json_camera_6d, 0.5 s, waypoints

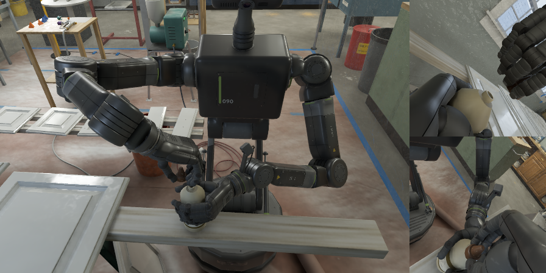R -54 88 635, 3 78 62, 92 -26 29, 17, tips 16 30 124, 21 64 126, 4 60 124, -12 57 122, -28 60 109. L -65 152 684, -99 1 12, 9 -62 78, 26, tips 15 -20 123, 21 -64 124, 4 -56 123, -12 -60 121, -27 -76 109. Camera 1461, -3 -79 -62
{"right": {"position": [-0.054, 0.088, 0.635], "rotation": [-0.393, -0.564, 0.726, 0.919, -0.263, 0.293], "gripper": 0.017, "thumb": [0.016, 0.030, 0.124], "index": [0.021, 0.064, 0.126], "middle": [0.004, 0.060, 0.124], "ring": [-0.012, 0.057, 0.122], "little": [-0.028, 0.060, 0.109]}, "left": {"position": [-0.065, 0.152, 0.684], "rotation": [-0.078, -0.784, -0.616, 0.086, -0.621, 0.779], "gripper": 0.026, "thumb": [0.015, -0.020, 0.123], "index": [0.021, -0.064, 0.124], "middle": [0.004, -0.056, 0.123], "ring": [-0.012, -0.060, 0.121], "little": [-0.027, -0.076, 0.109]}}

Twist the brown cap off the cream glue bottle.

{"right": {"position": [-0.154, 0.128, 0.679], "rotation": [0.256, -0.607, 0.753, 0.966, 0.131, -0.223], "gripper": 0.002, "thumb": [0.018, 0.055, 0.115], "index": [0.020, 0.045, 0.119], "middle": [0.005, 0.055, 0.122], "ring": [-0.012, 0.057, 0.122], "little": [-0.028, 0.060, 0.109]}, "left": {"position": [-0.068, 0.151, 0.685], "rotation": [-0.074, -0.783, -0.617, 0.074, -0.622, 0.780], "gripper": 0.075, "thumb": [0.015, 0.004, 0.124], "index": [0.020, -0.096, 0.125], "middle": [0.004, -0.084, 0.126], "ring": [-0.012, -0.088, 0.122], "little": [-0.027, -0.093, 0.108]}}
